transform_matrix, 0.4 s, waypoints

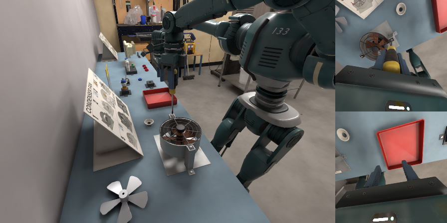R 411 -343 182, -1 -1 -100, -2 -100 1, 58. L 440 -55 263, 0 2 -100, -69 -72 -2, 30. Base. Camera 637 464 508, -26 -79 -56, -95 32 0
right matrix: 1.000 -0.019 -0.005 0.411 -0.019 -1.000 -0.010 -0.343 -0.005 0.010 -1.000 0.182; gripper: 0.058
left matrix: 0.723 -0.691 0.003 0.440 -0.691 -0.723 0.023 -0.055 -0.013 -0.019 -1.000 0.263; gripper: 0.030
base: 0.000 0.000 0.000

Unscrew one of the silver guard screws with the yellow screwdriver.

right matrix: 1.000 -0.019 -0.005 0.411 -0.019 -1.000 -0.010 -0.343 -0.005 0.010 -1.000 0.181
left matrix: -0.058 -0.998 0.010 0.442 -0.998 0.058 0.020 -0.055 -0.021 -0.008 -1.000 0.263; gripper: 0.000
